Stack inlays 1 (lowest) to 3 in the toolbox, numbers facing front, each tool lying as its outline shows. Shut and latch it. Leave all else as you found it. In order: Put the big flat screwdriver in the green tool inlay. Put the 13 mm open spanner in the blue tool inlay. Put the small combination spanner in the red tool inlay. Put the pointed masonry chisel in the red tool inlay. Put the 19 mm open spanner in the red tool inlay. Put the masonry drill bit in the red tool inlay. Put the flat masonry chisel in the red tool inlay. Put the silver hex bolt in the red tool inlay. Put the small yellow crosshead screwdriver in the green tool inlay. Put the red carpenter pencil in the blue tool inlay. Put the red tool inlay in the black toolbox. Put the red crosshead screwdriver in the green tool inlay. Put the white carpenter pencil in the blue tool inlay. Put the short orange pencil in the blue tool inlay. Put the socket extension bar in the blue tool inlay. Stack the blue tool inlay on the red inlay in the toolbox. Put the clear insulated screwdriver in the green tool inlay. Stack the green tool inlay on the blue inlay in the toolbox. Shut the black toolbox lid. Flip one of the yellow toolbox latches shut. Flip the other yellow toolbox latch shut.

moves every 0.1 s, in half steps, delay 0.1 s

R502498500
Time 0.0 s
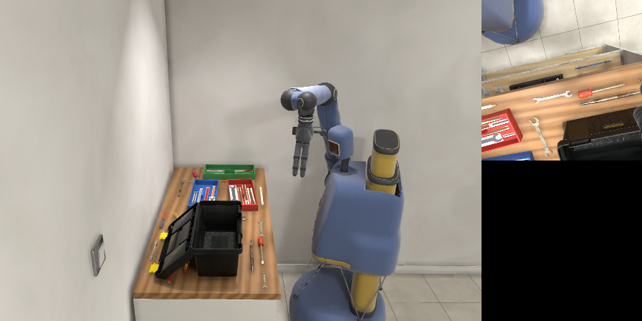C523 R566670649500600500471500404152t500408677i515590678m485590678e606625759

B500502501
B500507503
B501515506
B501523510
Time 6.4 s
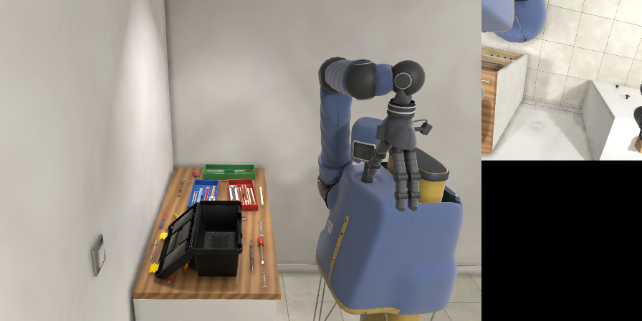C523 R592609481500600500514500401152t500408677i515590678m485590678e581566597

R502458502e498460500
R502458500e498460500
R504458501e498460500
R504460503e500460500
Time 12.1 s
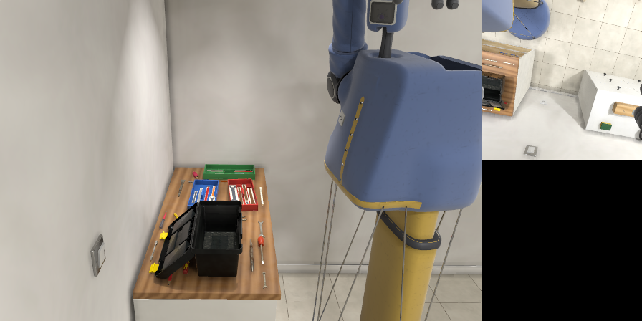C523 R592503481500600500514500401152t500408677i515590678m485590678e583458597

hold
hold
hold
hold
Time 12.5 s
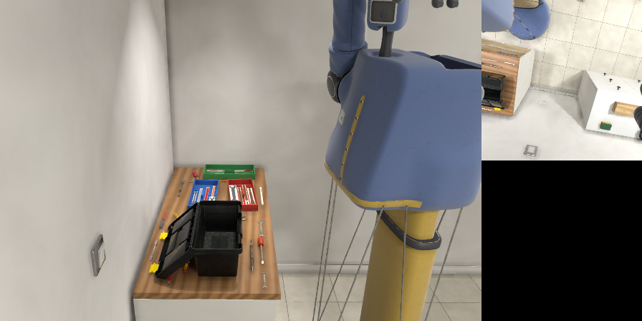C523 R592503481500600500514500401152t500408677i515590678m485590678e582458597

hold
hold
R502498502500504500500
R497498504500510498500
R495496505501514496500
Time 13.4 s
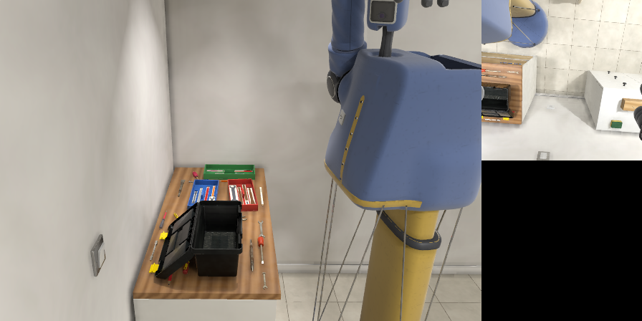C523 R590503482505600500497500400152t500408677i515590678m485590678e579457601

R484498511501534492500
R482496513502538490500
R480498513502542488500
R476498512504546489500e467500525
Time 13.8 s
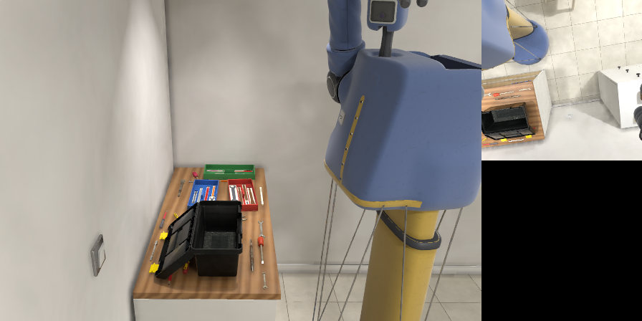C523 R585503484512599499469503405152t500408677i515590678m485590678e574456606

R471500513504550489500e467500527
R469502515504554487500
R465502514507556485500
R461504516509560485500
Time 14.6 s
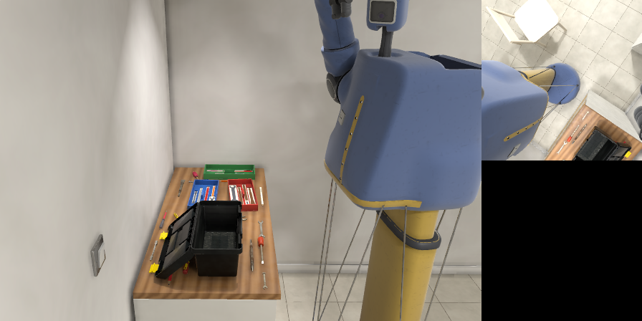C523 R569505490530595493412525460152t500408677i515590678m485590678e559457620

R442520521517572483500
R439524522519574481500
R435528523520574479500
R433532525522576479500e455514547
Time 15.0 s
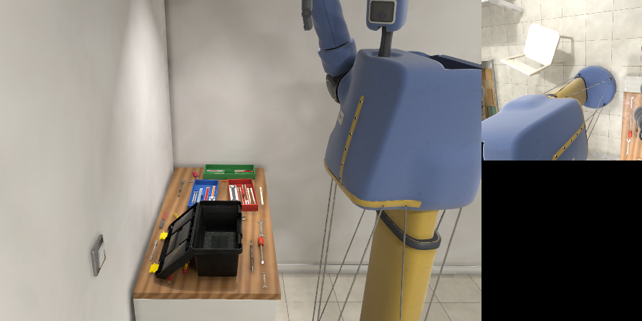C523 R554511495540590485413543524152t500408677i515590678m485590678e545460634

R431538527524578478500e462514546
R430542529526578478500e459516550
R427548534528576478500e455520551
R427554538530578477500e456522553
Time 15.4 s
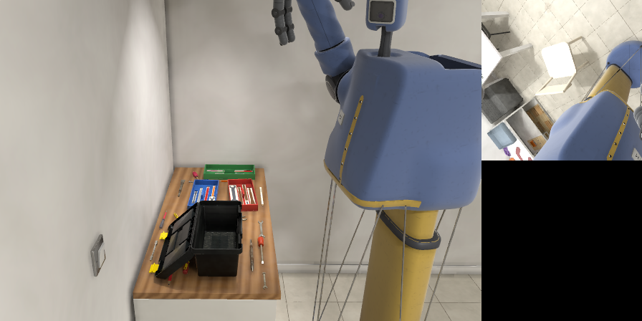C523 R539519501544587477446546570152t500408677i515590678m485590678e538463642

R426558542530578477500
R423564546532578477500
R424568552532578477500
R425574558534578477500
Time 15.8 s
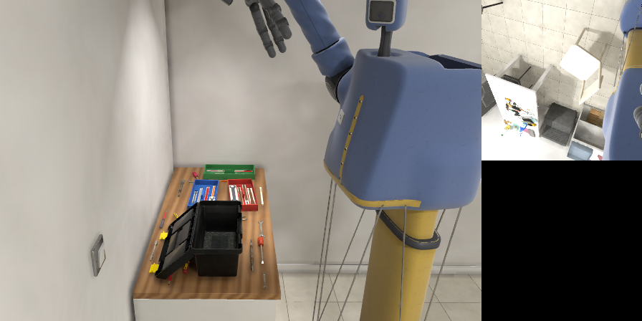C523 R519534512545584469514527595152t500408677i515590678m485590678e525470658

R426580565534578477500
R427586571534576477500
R428588577536576478500
R429590583538576480500
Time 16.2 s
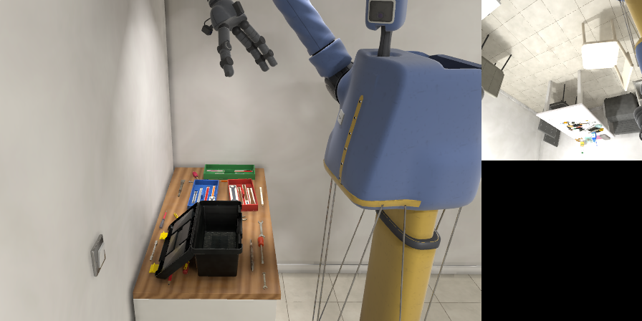C523 R501553528542584465569496572152t500408677i515590678m485590678e516479672

R434594588536574480500
R442596594536572480500
R448598601538570482500
R456596604537568484500
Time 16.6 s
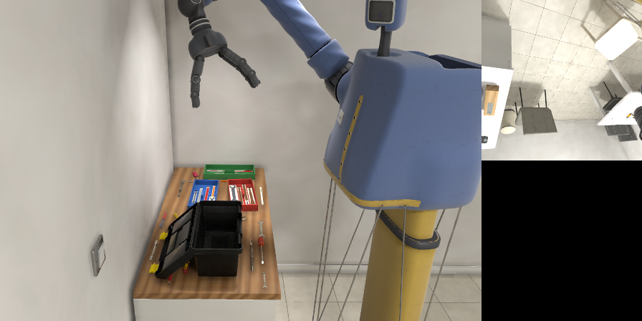C523 R486575549537587466593468517152t500408677i515590678m485590678e511488686

R464596605535564484500
R472594607535562484500
R480590606537560486500
R489584604535556488500
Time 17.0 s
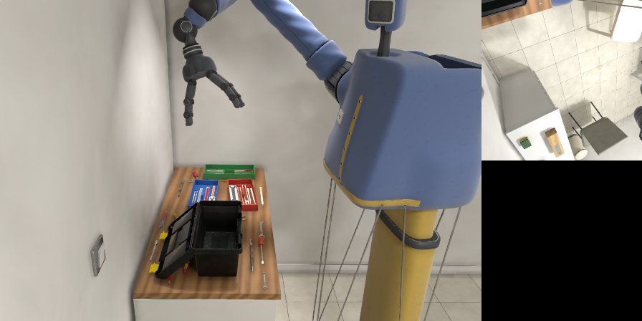C523 R478598574533590471582458461152t500408677i515590678m485590678e508497699

R495580601535552488500
R502574598533548487500
R507568590532546489500
R512564587532542491500
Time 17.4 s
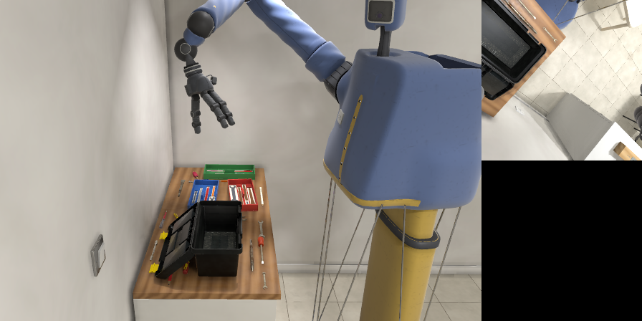C523 R476616598533592480553465423152t500408677i515590678m485590678e506504709

R515556582530538493500
R518550574525534494500
R519544568523530494500e496528526
R518538562523526496500e495526519
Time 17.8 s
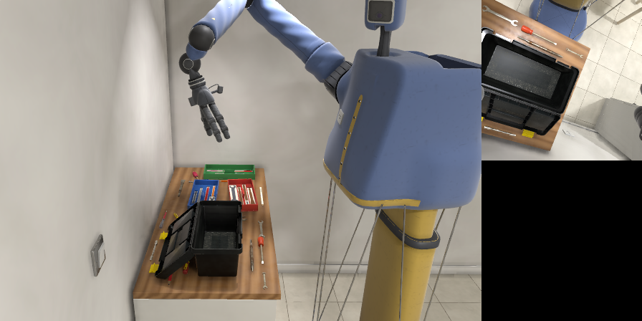C523 R479629616534593489526480405152t500408677i515590678m485590678e506510716

R517532554521522495500
R519526546517520497500
R516522537515516496500
R515518531512512498500
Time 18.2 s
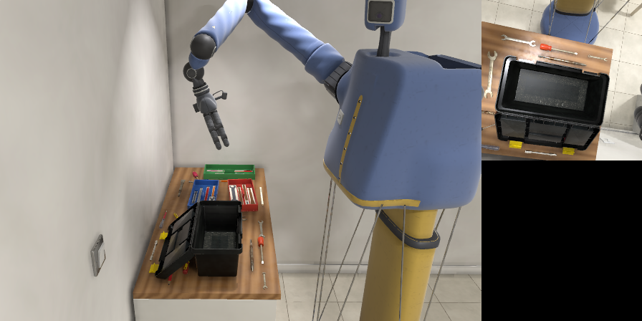C523 R482636628536593495509491401152t500408677i515590678m485590678e507513720

R512512522511510498500
R509508516508508499500
R507504507
R504500501502500500500
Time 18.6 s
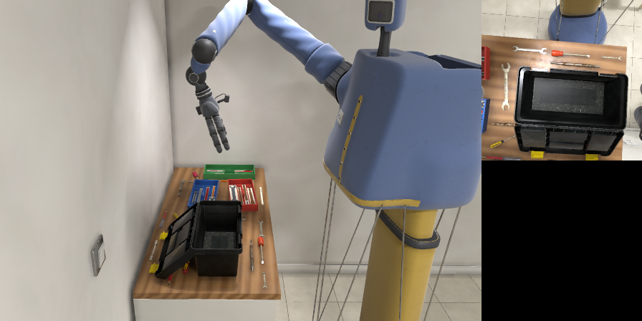C523 R485640634537593500500499400152t500408677i515590678m485590678e507515722

R502496498
hold
hold
hold
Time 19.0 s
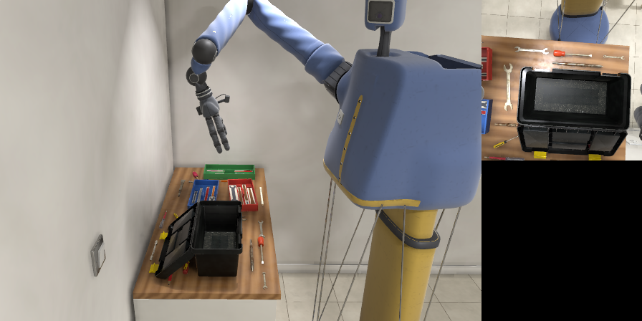C523 R485640634537593500501500400152t500408677i515590678m485590678e507515721

hold
R505498497
R507496495
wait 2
R503496496
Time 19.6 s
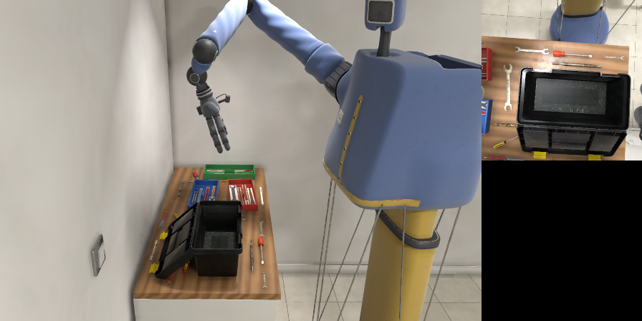C523 R485639634537593500501500400152t500408677i515590678m485590678e507515721

hold
R502498500500502500500
R499502518500514502500
R495504540501526506500
R489506565502540511500
R484510582502552512500
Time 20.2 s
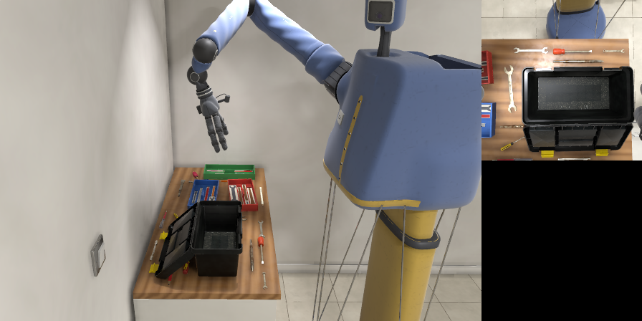C523 R484640638535594497490500400152t500408677i515590678m485590678e510518729

R483510590504558513500e573556608
R483510590506560513500e575552594
R481512586508560512500e571552583
R481512586510558512500e567554572
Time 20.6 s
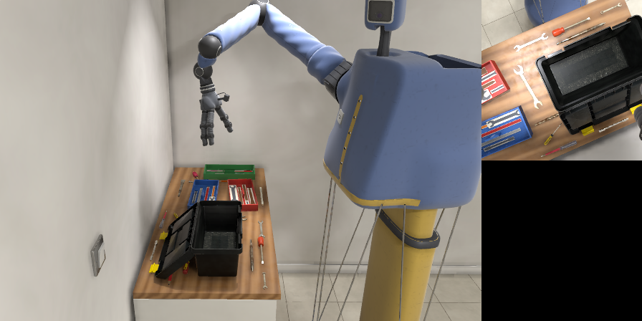C523 R478644661521597485444499417152t500408677i515590678m485590678e530533757

R479510586512558512500e563552561
R481512588515560509500e554550552
R481512588515560509500e548546543
R481512588515558507500e541540535
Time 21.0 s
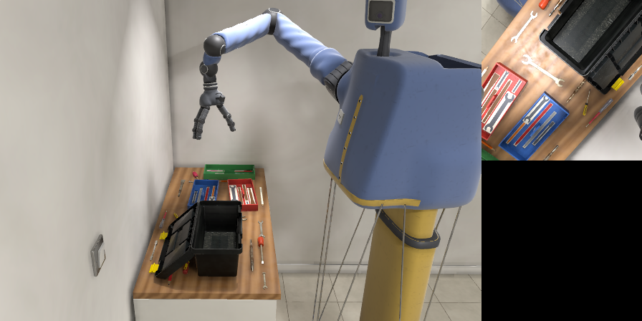C523 R473647681508599487413500451152t500408677i515590678m485590678e543544769

R482510584515556505500e530532525
R481508578515552505500e521524518
R486506560512540502500e514514511
R491502539510528502500e504508503
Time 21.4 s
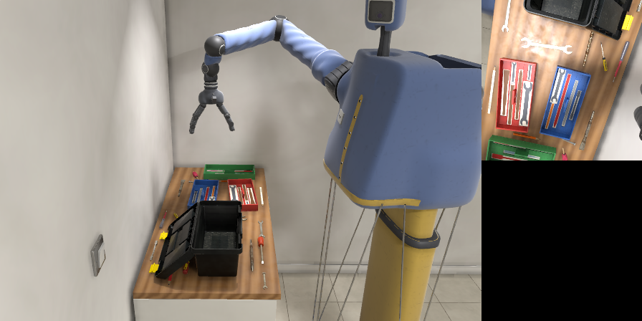C523 R469650700501600494400500490152t500408677i515590678m485590678e549549774

R497500518508514501500
hold
hold
R497508516500498500500t500504500i500496500m500496500
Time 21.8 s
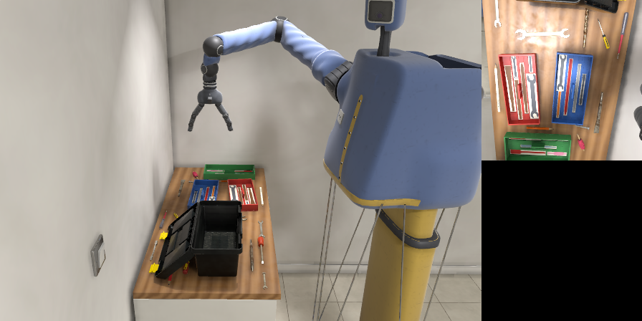C523 R468651704500600498400500500152t500408677i515590678m485590678e549549774

R491522539500494500500t500512500i500488500m500488500
R485536562500492500500t500512500
R479546576502492500500t500510499i500490499m500490499
R478552581502490502500t500507499i500489499m500489499e517556519
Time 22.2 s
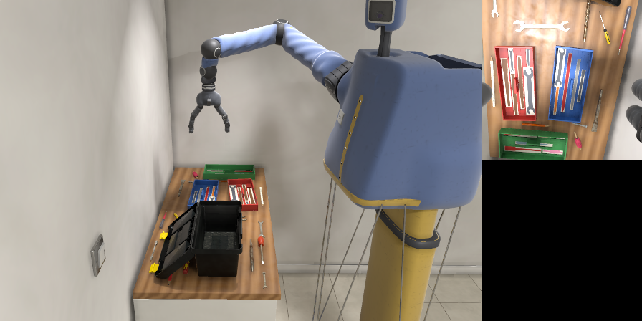C523 R465658715501600497400501495136t500420677i515579678m485579678e552557777

R478552583502490502500t500506500i500489500m500489500
R479552586502490502500t500506500i500488500m500488500
R477550585504490503500t500507500i500487500m500487500
R478552583504490501500t500507500i500488500m500488500e503516505
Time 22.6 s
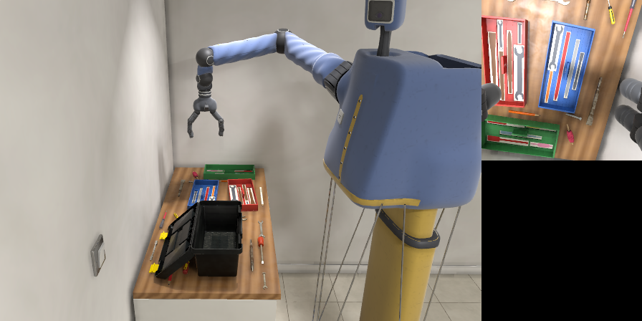C523 R460669732501600497401501488117t500427677i515567678m485567678e555565780

R477552585504488503500t500508500i500488500m500488500e500514502
R477550585504488503500t500508500i500488500m500488500e498514502
R477552585502490502500t500509500i500488500m500488500e490514498
R475552585502490502500t500510500i500488500m500488500
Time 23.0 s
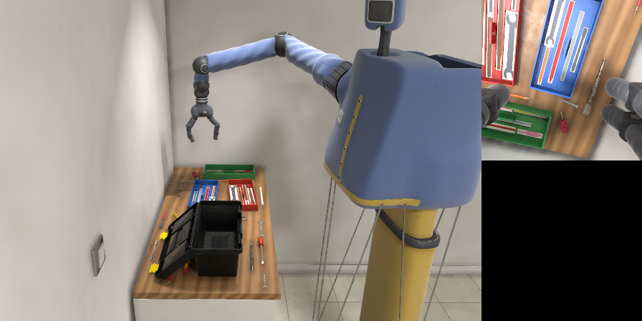C523 R453683753501600498402501479089t500438677i515550678m485550678e554569780

R477552585504490503500t500510500i500488500m500488500
R477550585504490503500t500509500i500488500m500488500
R477550585502490502500t500511500i500488500m500488500
R475550585502490502500t500512500i500488500m500488500
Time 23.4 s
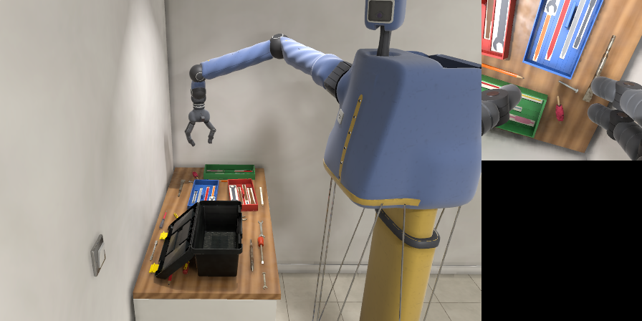C523 R448696773502600498404501471063t500450677i515535678m485536678e548570778

R475552585504488503500t500512500i500495500m500495500
R476552583504488503500t500512500i500495500m500495500
R478552581502490502500t500512500i500497500m500497500
R479558576501490504500t500505500i500499500m500499500
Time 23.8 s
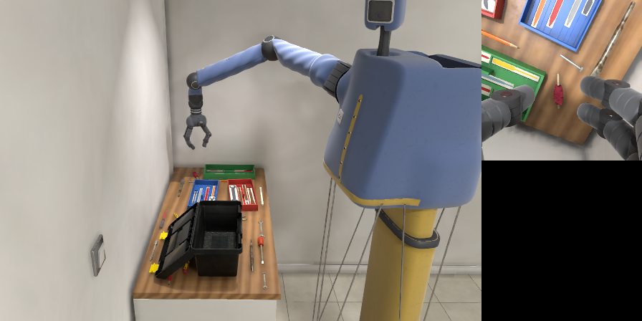C523 R442708793502600499407501463040t500464677i515527678m485527678e537574773

R480564568503492505500t500506498i500493498m500493498
R487572551504494503500t500505500i500499500m500499500
R490580533502494502500t500509498i500494499m500495499
R493586519t500502501i500502501m500502501e445564464
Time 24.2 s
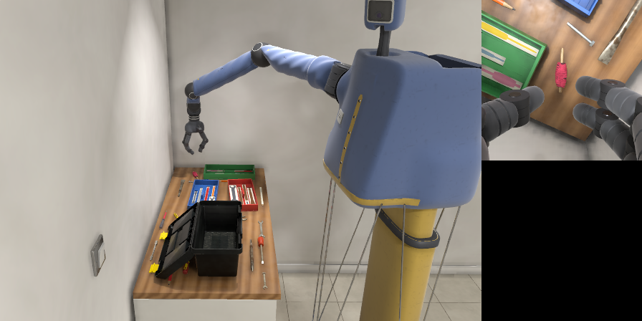C523 R439725807502600499409501458028t500472676i515523677m485523677e526583767

R497590506t500504499i500497499m500497499e453568466
R500576498t500498501i500503501m500502501e468570474
R503556496e481562481
R503532494t500498501e488548486
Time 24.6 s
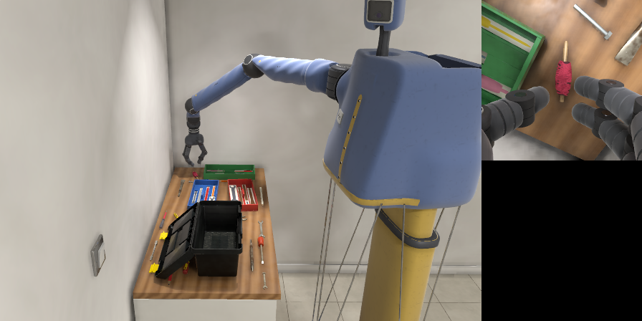C523 R438742810502600499410501457023t500476676i515522677m485522677e520592762

Re491532490
Rm500501500
hold
hold
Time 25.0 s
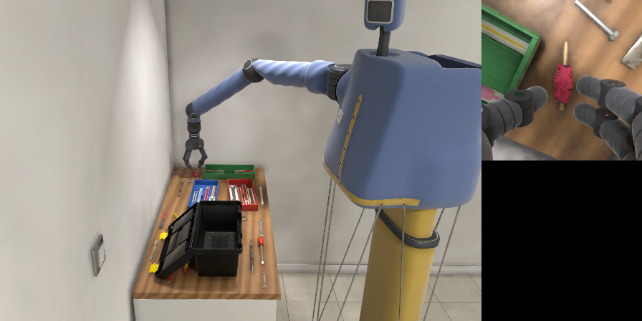C523 R438746809500600500410500457028t500474677i515524678m485524678e520596762

hold
hold
R500494498
hold
hold
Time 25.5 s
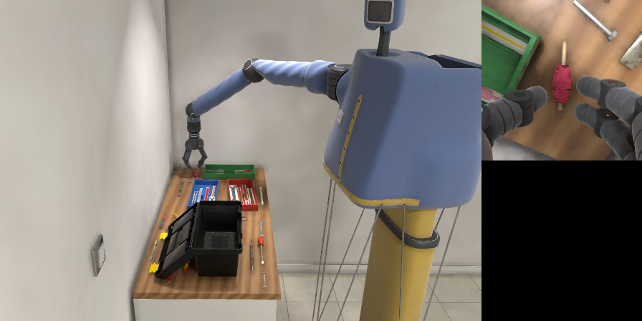C523 R437746809500600500410500457028t500474677i515524678m485524678e520597762

R505498497
R504518499
R504536499e482556477
R504542499502500500500e486564477
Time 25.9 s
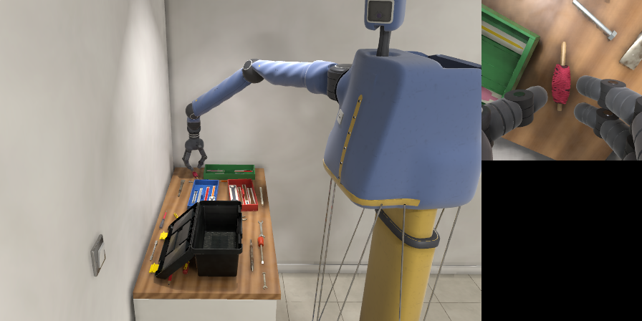C523 R437749809500600499410500457028t500474677i515524678m485524678e519601761

R504536501e488562478
R502526498e488554478
R505518497e487546480
R505508497
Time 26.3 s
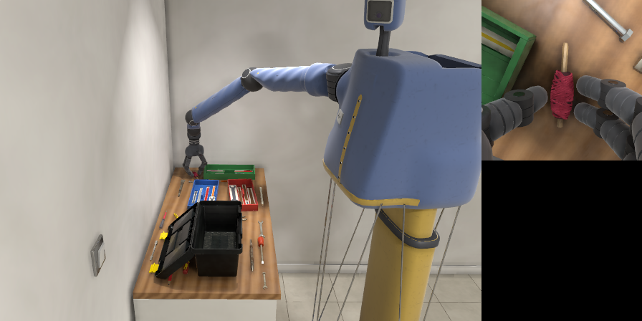C523 R437758810500600500410500457028t500474677i515524678m485524678e518609759

R504500499
hold
hold
R502498498
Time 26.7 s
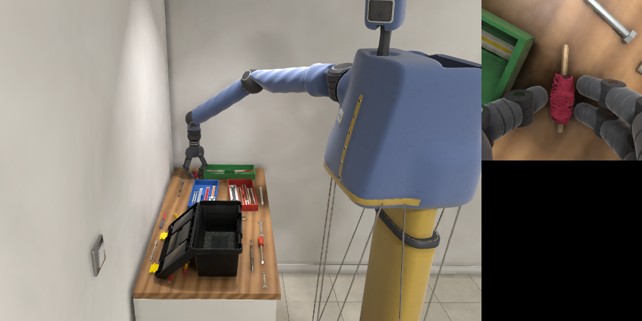C523 R437758809500600500410500457028t500474676i515524678m485524678e518610759

R502496498t500504500i500496500m500496500
Rt500505500i500495500m500495500
R504496499i500495500m500495500
Rt500505500i500495500m500495500
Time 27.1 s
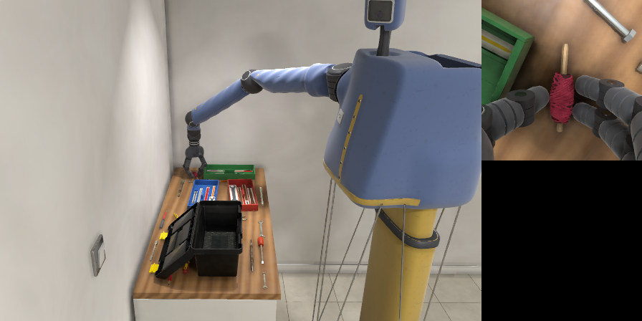C523 R437758810500600500410500457023t500476677i515522678m485522678e518609759

Rt500505500i500495500m500495500
Rt500501500i500499500m500499500
Rt500504499i500498499m500498499
Rt500507497i500495498m500495498
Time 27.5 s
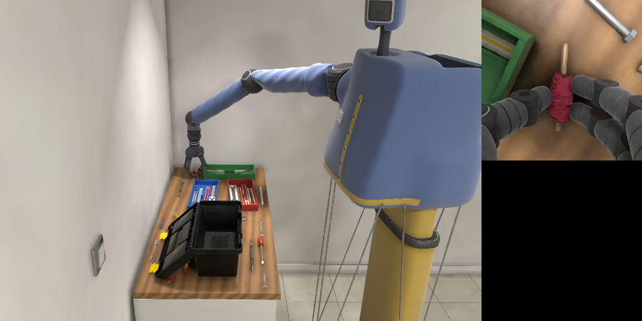C523 R437758810500600500410501457017t500479677i515518679m485518679e518609759

R502494498t500510496i500493497m500493497
R502488498e495518491
R505476497t500510496i500492497m500492497e500514498
R505462497m500493498e502502500
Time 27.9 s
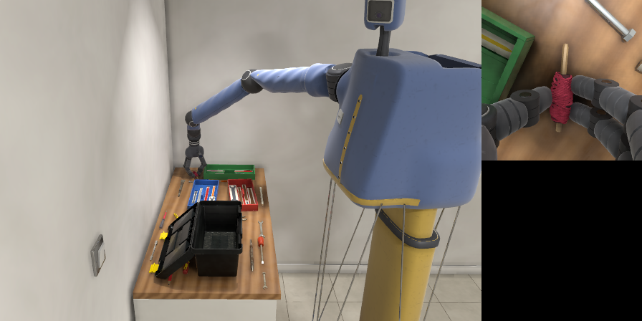C523 R437757810500600500410500457015t500480676i515518678m485517678e520609761

R502450498i500493498e500492500
R502448498t500509497
R505454497
R503472496
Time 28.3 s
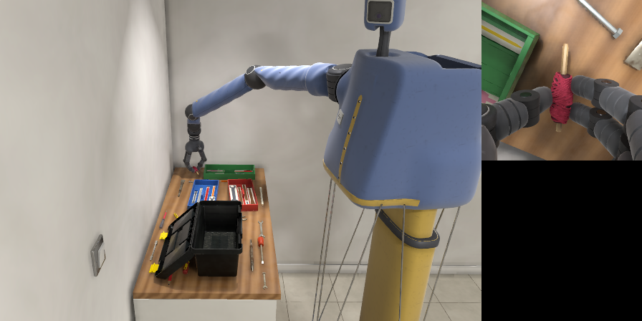C523 R437749810500600500410500457014t500480676i515518678m485517678e523604764

R504488499500500500500
R502496498
hold
R505492497
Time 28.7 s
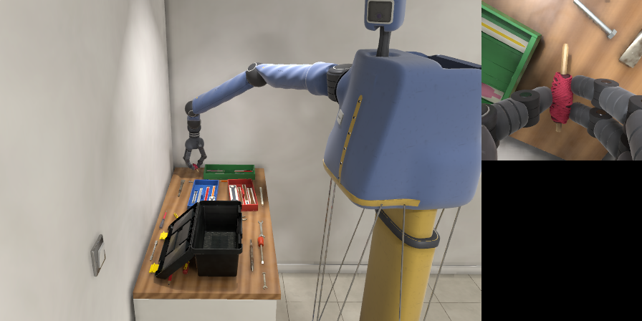C523 R437746810500600500410500457014t500480676i515518678m485517678e524602765

R510476500500492498500
R515462505503484494500
R526466513506468489500e482500485
R539478519511454486500e488512490
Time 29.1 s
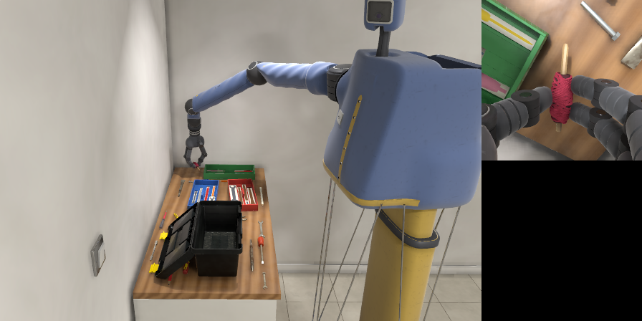C523 R439741811502600502414503449014t500480676i515518678m485517678e525599766

R545488522513448484500e493512493
R547494522515446484500e496502497
R547498520517444485500e509506506
R547496520516444487500
